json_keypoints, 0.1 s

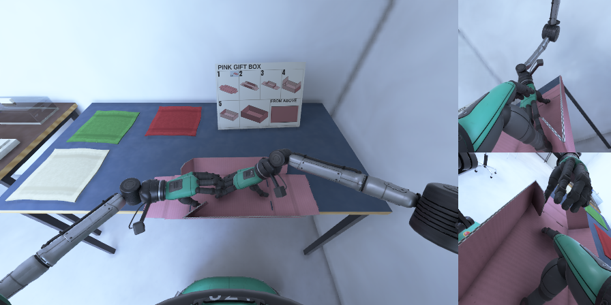R 416 -50 -5, -5 0 -100, 0 100 0, 96, tips 17 -37 105, 26 140 102, 3 151 105, -17 141 102, -31 125 84. L 368 59 75, 11 -66 -74, -13 73 -67, 96, tips 14 11 123, 21 -105 125, 4 -106 126, -13 -107 122, -28 -104 102. Base. Head 0 44. Camera 111 0 576, 67 0 -74, 0 -100 0
{"right": {"points": [421.5, -49.6, 114.7, 415.3, -107.9, -5.0, 415.8, 8.1, -5.3], "thumb": [17.0, -37.5, 104.7], "index": [26.1, 139.6, 101.5], "middle": [2.5, 150.6, 104.7], "ring": [-16.7, 140.9, 101.8], "little": [-31.1, 124.8, 83.7]}, "left": {"points": [355.2, 138.4, 163.9, 361.1, 101.6, 36.0, 375.7, 16.7, 113.7], "thumb": [14.2, 10.9, 123.3], "index": [21.2, -104.5, 124.6], "middle": [4.0, -106.1, 125.6], "ring": [-12.6, -107.1, 121.7], "little": [-27.8, -103.9, 102.3]}, "base": [0.0, 0.0, 0.000], "head": [0.000, 0.769]}

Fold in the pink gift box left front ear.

{"right": {"points": [420.2, -49.4, 110.3, 413.7, -109.1, -8.7, 413.6, 6.9, -10.4], "thumb": [16.4, -36.4, 105.6], "index": [26.3, 139.2, 101.1], "middle": [4.5, 146.2, 109.2], "ring": [-16.7, 140.9, 101.5], "little": [-31.2, 125.1, 83.7]}, "left": {"points": [361.1, 145.6, 165.1, 366.8, 108.7, 37.2, 381.5, 23.9, 114.9], "thumb": [16.0, 11.0, 123.3], "index": [21.2, -105.3, 124.4], "ring": [-12.7, -106.7, 121.8], "little": [-28.3, -103.8, 102.2]}, "base": [0.0, 0.1, 0.000], "head": [0.003, 0.767]}
